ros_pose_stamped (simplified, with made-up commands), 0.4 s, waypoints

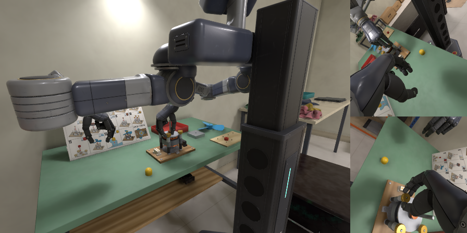R 283 104 118, 2 -12 -99, 29 95 -11, 20, tips 13 26 125, 24 61 126, 6 60 125, -10 42 56, -22 42 51. L 321 386 152, 1 0 -100, 35 94 0, 40, tips 15 -19 124, 24 -74 125, 7 -74 125, -10 -40 66, -22 -39 59. Base. Camera -312 503 388, 78 -58 -26, -60 -80 -2
right_pose: {position: {x: 0.2833, y: 0.1044, z: 0.1181}, orientation: {x: 0.145, y: 0.988, z: -0.059, w: 0.018}}
right_gripper: {position: 0.0195}
right_thumb: {thumb_x: 0.0134, thumb_y: 0.0263, thumb_z: 0.1247}
right_index: {index_x: 0.0241, index_y: 0.0614, index_z: 0.1256}
right_middle: {middle_x: 0.0059, middle_y: 0.0603, middle_z: 0.1254}
right_ring: {ring_x: -0.0104, ring_y: 0.0419, ring_z: 0.0560}
right_little: {little_x: -0.0220, little_y: 0.0420, little_z: 0.0507}
left_pose: {position: {x: 0.3206, y: 0.3858, z: 0.1524}, orientation: {x: 0.178, y: 0.984, z: 0.001, w: 0.003}}
left_gripper: {position: 0.0399}
left_thumb: {thumb_x: 0.0152, thumb_y: -0.0194, thumb_z: 0.1243}
left_index: {index_x: 0.0239, index_y: -0.0744, index_z: 0.1253}
left_middle: {middle_x: 0.0065, middle_y: -0.0742, middle_z: 0.1252}
left_ring: {ring_x: -0.0103, ring_y: -0.0403, ring_z: 0.0657}
left_little: {little_x: -0.0218, little_y: -0.0388, little_z: 0.0591}
base: {forward: 0.0000, left: 0.0000, turn_left: 0.000}

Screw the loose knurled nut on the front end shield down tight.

right_pose: {position: {x: 0.2827, y: 0.1036, z: 0.1219}, orientation: {x: -0.242, y: 0.968, z: -0.046, w: 0.037}}
right_gripper: {position: 0.0245}
right_thumb: {thumb_x: 0.0139, thumb_y: 0.0252, thumb_z: 0.1238}
right_index: {index_x: 0.0240, index_y: 0.0656, index_z: 0.1253}
right_middle: {middle_x: 0.0059, middle_y: 0.0641, middle_z: 0.1245}
right_ring: {ring_x: -0.0105, ring_y: 0.0420, ring_z: 0.0574}
right_little: {little_x: -0.0214, little_y: 0.0415, little_z: 0.0510}
left_pose: {position: {x: 0.3202, y: 0.3856, z: 0.1523}, orientation: {x: 0.178, y: 0.984, z: 0.001, w: 0.003}}
left_thumb: {thumb_x: 0.0154, thumb_y: -0.0192, thumb_z: 0.1244}
left_index: {index_x: 0.0238, index_y: -0.0745, index_z: 0.1253}
left_middle: {middle_x: 0.0068, middle_y: -0.0746, middle_z: 0.1252}
left_ring: {ring_x: -0.0103, ring_y: -0.0402, ring_z: 0.0656}
left_little: {little_x: -0.0215, little_y: -0.0388, little_z: 0.0592}
base: {forward: -0.0001, left: 0.0001, turn_left: 0.000}
